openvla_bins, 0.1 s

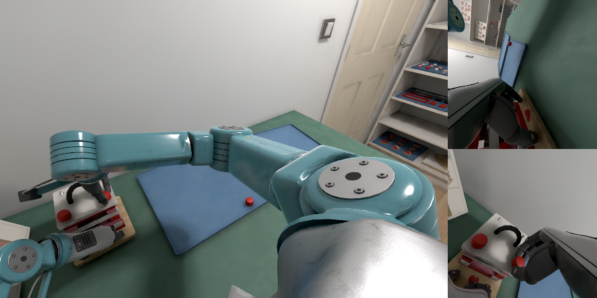R -298 114 534, -1 80 61, -43 -55 72, 18, tips 14 29 124, 24 62 125, 6 63 125. L -312 248 561, -28 43 86, -82 36 -45, 46, tips 10 -5 124, 13 -88 125, 6 -43 73. Base. Head -59 37. Camera 559, 0 -80 -60

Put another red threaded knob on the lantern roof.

128 128 128 128 96 103 54 128 127 128 128 128 128 128 128 128 128 128 128 128 128 128 121 128 128 128 128 128 128 128 128 128 128 128 128 128 128
